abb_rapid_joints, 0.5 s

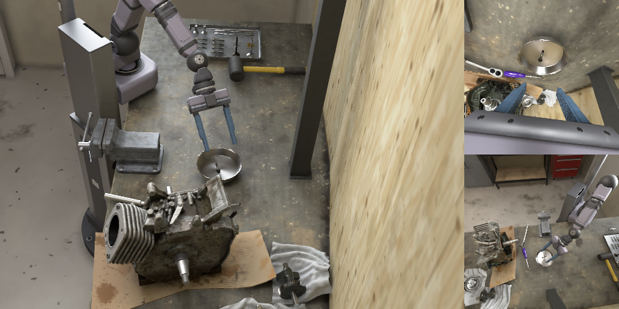R joints 87 15 113 110 -19 91, 8 -559 132, -26 -69 -67, 91 -41 7, 80. Torso joints 744. Camera -946 -1516 1504, 50 47 -72, 72 -70 4
MoveAbsJ [86.9,15.3,113.0,109.9,-18.6,90.9], vmax, fine, tool0;
g_MoveTo 80.0;
Set_torso [744.3];

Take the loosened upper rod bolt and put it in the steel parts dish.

MoveAbsJ [86.8,14.0,113.2,110.6,-18.9,90.4], vmax, fine, tool0;
